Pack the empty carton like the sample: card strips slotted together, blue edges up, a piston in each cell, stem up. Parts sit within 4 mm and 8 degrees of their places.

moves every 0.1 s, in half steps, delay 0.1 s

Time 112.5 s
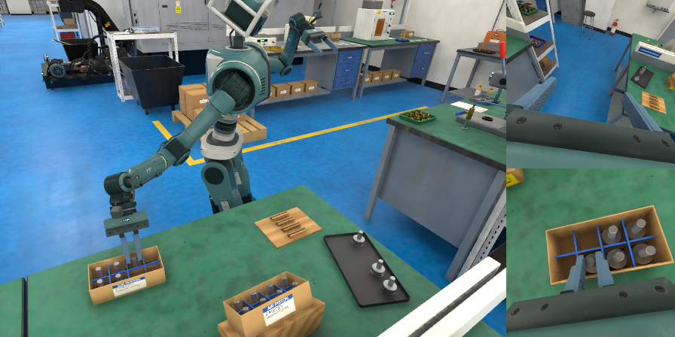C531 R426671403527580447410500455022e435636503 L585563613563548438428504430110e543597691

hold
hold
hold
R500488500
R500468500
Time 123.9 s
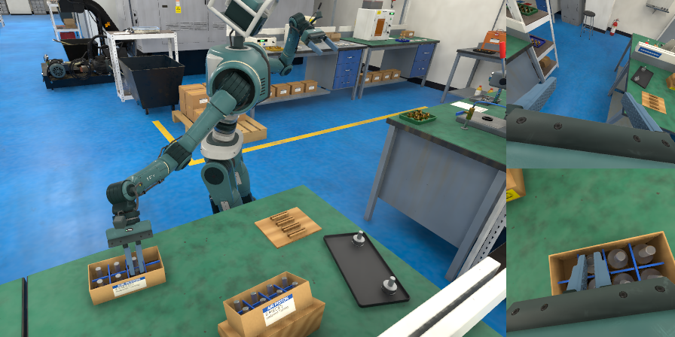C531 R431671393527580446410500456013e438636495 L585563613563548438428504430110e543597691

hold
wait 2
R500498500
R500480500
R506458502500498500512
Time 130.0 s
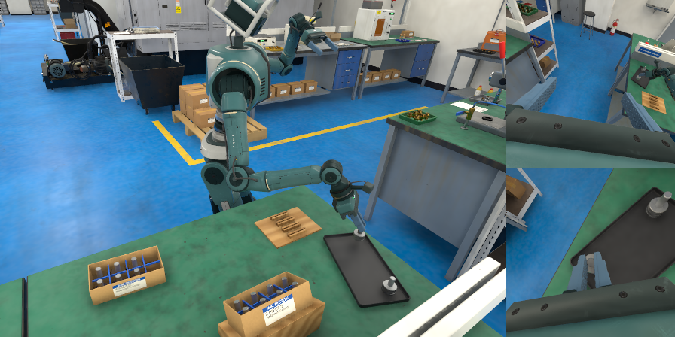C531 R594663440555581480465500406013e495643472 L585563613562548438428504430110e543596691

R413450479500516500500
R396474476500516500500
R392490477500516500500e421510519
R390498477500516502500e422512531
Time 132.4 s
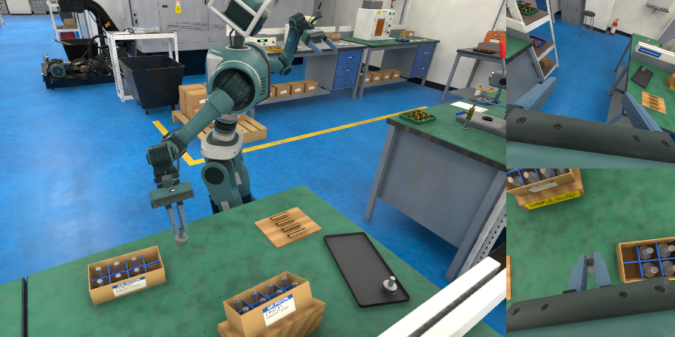C531 R454651412531581451415501448013e431633509 L585563613562548438428504430110e543596691

R419510483498512500500e494492496
R445518489e502502498
R474520496500504500500
R492512499
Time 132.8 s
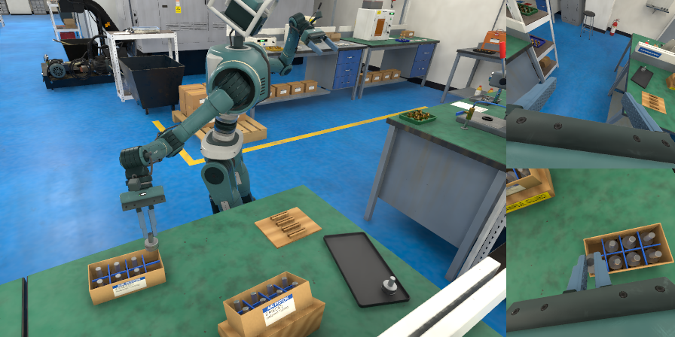C531 R437653408527581448411500455013e429631509 L585563613563548438428504430110e543596691

R500504500
hold
hold
R498510500
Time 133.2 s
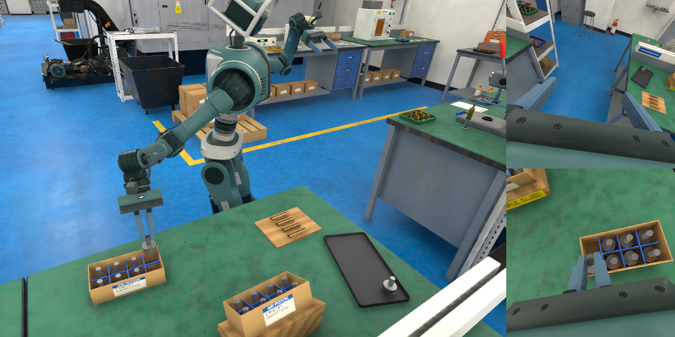C531 R436655408526581448410500456013e429631509 L585563613563548438428504430110e543596691

R496518498
R498518498
R500512500
R500518502
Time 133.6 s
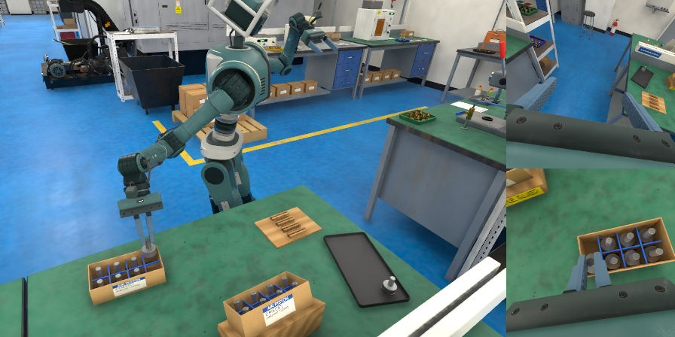C531 R435658408526581448410500456013e429632509 L585563613563548438428504430110e543596691

R502526504
R502532504
R500536502
R498536500
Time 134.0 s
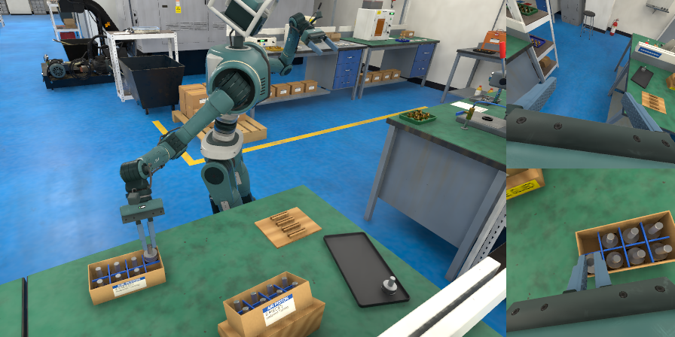C531 R436664408526581448410500456013e431634510 L585563613563548438428504430110e543596691

R500534500
R500524500
R500512500e508508499
R500504500
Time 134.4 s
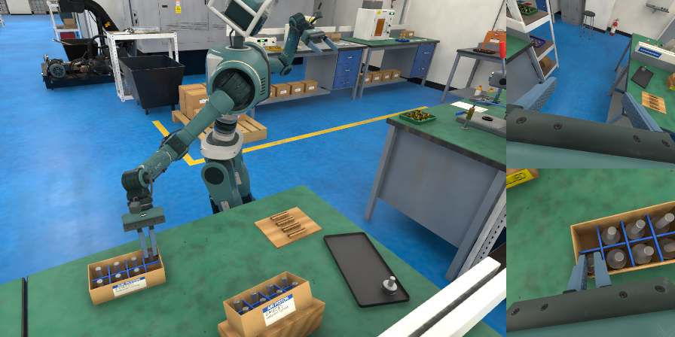C531 R435671408526581448410500456013e433636511 L585563613563548438428504430110e543596691

hold
hold
R500500500500500500514
R500500500500500500505
hold
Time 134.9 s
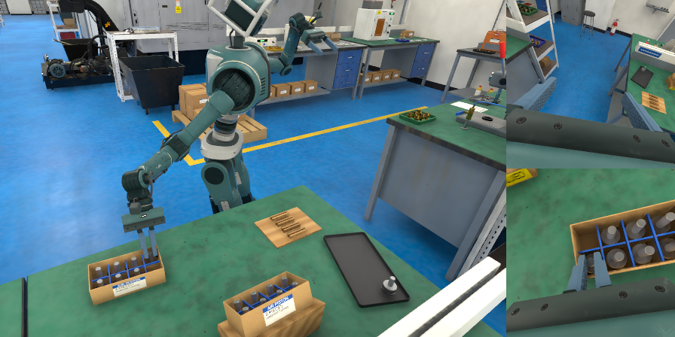C531 R435671408526581448410500456015e433636511 L585563613563548438428504430110e543596691

hold
R500488500
R500468500
R518454499500496500512
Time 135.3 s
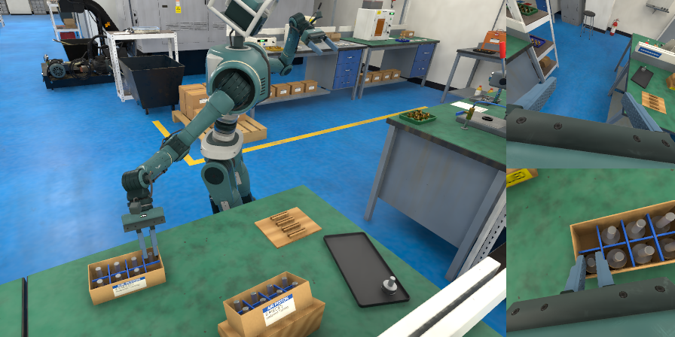C531 R435670408526581448410500456018e433636511 L585563613563548438428504430110e543596691

R552450497500488500500
R584462495500486500500e507504482
R600484494500486500500e519514479
R608498491500486498500e523518477
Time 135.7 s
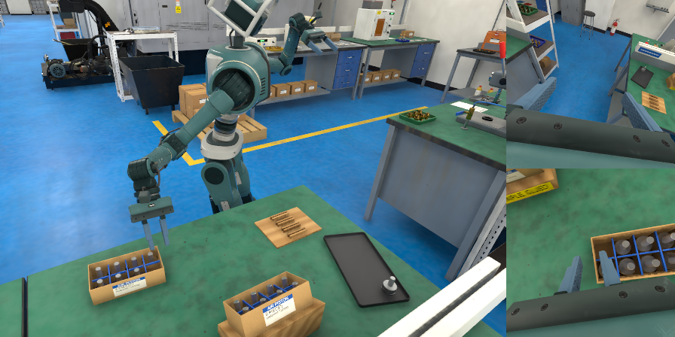C531 R446660408529581450413500450030e432635508 L585563613563548438428504430110e543596691

R608502491500486498500e524518474
R608502493498486498500
R608502493498486500500
R608502493500486500500
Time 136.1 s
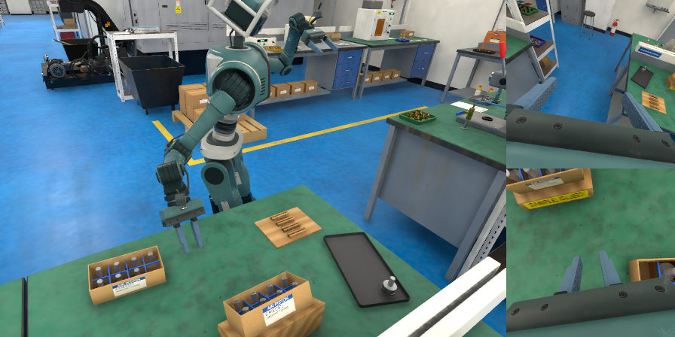C531 R469660406535581453419500441030e437638503 L585563613563548438428504430110e543596691

R608502493500488498500
R608502493500488498500e540514459
R608502493500486498500e543514457
R608502493500486500500e543508455
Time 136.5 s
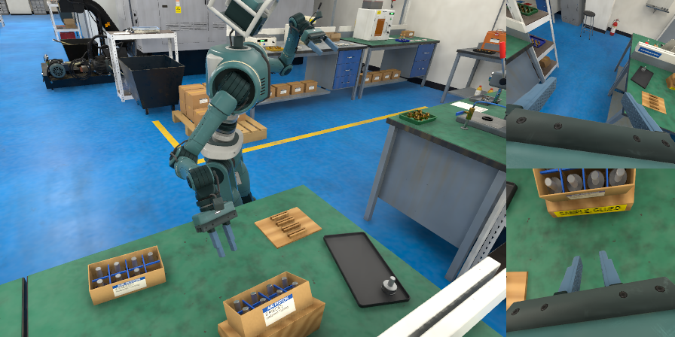C531 R493661404539581456425500434030e444641494 L585563613563548438428504430110e543596691

R608502493500486500500e545506455
R608502493500486498500
R606502493500488498500
R606500493498488498500
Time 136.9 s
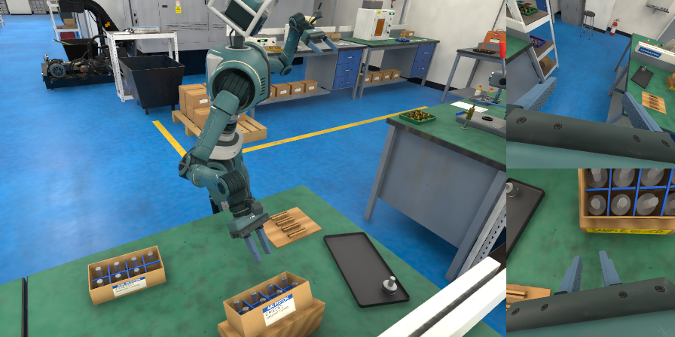C531 R518661402544581461433501426030e455642484 L585563613563548438428504430110e543597691

R608500493498486498500
R608502493500486500500
R606502493500486500500e568492460
R606502493500486498500
